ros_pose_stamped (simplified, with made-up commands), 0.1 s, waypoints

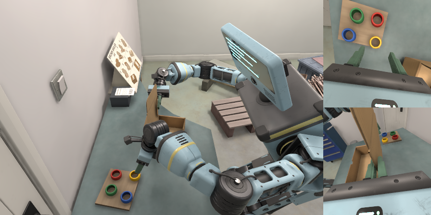R 598 -166 150, 10 95 -30, 99 -11 -2, 6. L 659 154 109, 34 -7 -94, -19 -98 0, 67. Base. Camera 553 731 864, 2 -78 -63, -100 0 -2
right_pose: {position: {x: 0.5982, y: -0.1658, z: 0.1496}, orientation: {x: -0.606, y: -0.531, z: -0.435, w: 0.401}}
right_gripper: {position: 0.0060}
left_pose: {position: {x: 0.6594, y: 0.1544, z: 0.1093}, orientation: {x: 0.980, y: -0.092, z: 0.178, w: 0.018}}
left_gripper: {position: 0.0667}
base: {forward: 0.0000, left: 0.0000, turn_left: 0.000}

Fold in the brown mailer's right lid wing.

right_pose: {position: {x: 0.5986, y: -0.1671, z: 0.1475}, orientation: {x: -0.607, y: -0.532, z: -0.436, w: 0.397}}
right_gripper: {position: 0.0042}
left_pose: {position: {x: 0.6687, y: 0.1567, z: 0.1085}, orientation: {x: 0.980, y: -0.090, z: 0.177, w: 0.015}}
base: {forward: -0.0003, left: -0.0004, turn_left: 0.000}
